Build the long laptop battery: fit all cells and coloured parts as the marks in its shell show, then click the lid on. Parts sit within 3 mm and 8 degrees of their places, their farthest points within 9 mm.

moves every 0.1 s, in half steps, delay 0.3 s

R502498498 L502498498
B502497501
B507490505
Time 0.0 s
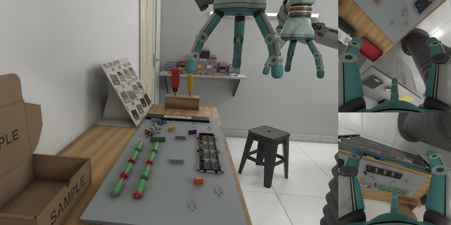C516 R593515444500600500469500405142t500418647i571541647m429541647e618479504 L531506369500600500531500595142t500582647i571459647m429459647e555464305

B514480510
B521470515
B527462519
B532455523
B536450525
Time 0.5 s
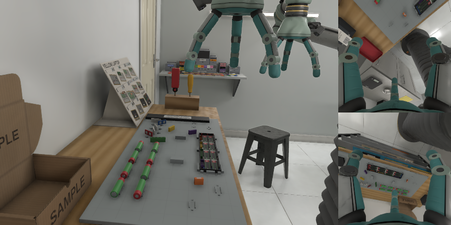C516 R589514449500600500471500404142t500418647i571541647m429541647e612479512 L529506373500600501528499596142t500582647i571459647m429459647e554465312

B538448527
B539447527
B538448527
B536450525
B532455523
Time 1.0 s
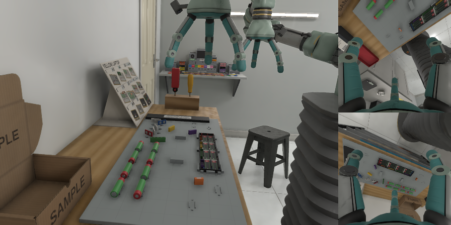C516 R571515474500600500480500402142t500418647i571541647m429541647e589479537 L519506393500600500519500598142t500582647i571459647m429459647e550465332

B527461519
B522469515
B515478511
B508489506
hold
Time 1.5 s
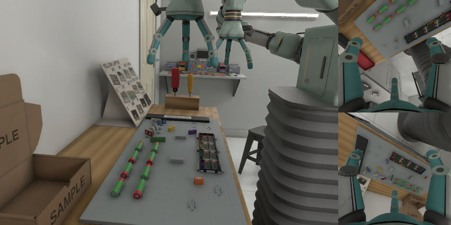C516 R555515494500600499488499401142t500418647i571541647m429541647e567479557 L509506409500600499511500599142t500582647i571459647m429459647e545464349

hold
hold
hold
hold
hold
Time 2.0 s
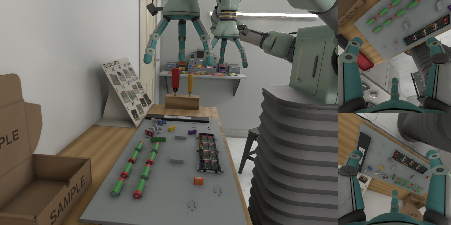C516 R553514494500600500489500401142t500418647i571541647m429541647e565479559 L508506408500600500510500599142t500582647i571459647m429459647e544464351

hold
hold
hold
hold
hold
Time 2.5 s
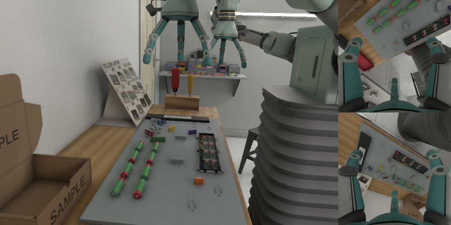C516 R552515495500600500489500401142t500418647i571541647m429541647e565479559 L507506410500600500510500599142t500582647i571459647m429459647e544464352

hold
R498492502500496500500t500508500i493496500m507496500 L503490494
R491490503500490500500t500512500i490494500m510494500 L505480485
R475506504500474500500t500511500i491495500m509495500 L509478459500496500500
R456532507500456500500t500508499i491495499m509495499 L514484429500494500500
